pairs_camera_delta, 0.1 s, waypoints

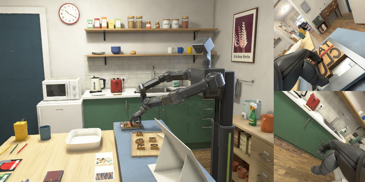R 59 108 2486, 3 95 30, 10 -30 95, 38, tips 13 14 104, 20 64 105, 5 64 105, -9 34 55, -18 33 50. L -9 268 1877, -5 99 16, 99 2 16, 51, tips 12 -7 104, 20 -71 105, 4 -71 105, -9 -36 47, -18 -35 43. Base. Camera 610, -1 -99 -16

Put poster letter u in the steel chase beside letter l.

R: position x=+0 y=+0 z=+0 rotation rx=+0.1 ry=+0.0 rz=+0.1 grip=+1 thumb thumb_x=-1 thumb_y=-1 thumb_z=+0 index index_x=+0 index_y=+0 index_z=+0 middle middle_x=+0 middle_y=+0 middle_z=+0 ring ring_x=+0 ring_y=+0 ring_z=-1 little little_x=+0 little_y=+0 little_z=+0 | L: position x=-2 y=-4 z=-2 rotation rx=-1.6 ry=-0.7 rz=+7.7 grip=+4 thumb thumb_x=+0 thumb_y=+3 thumb_z=+0 index index_x=+0 index_y=-2 index_z=+0 middle middle_x=+0 middle_y=-2 middle_z=+0 ring ring_x=+0 ring_y=+1 ring_z=+2 little little_x=+0 little_y=+1 little_z=+2 | base forward=+0 left=-1 turn_left=+0.0
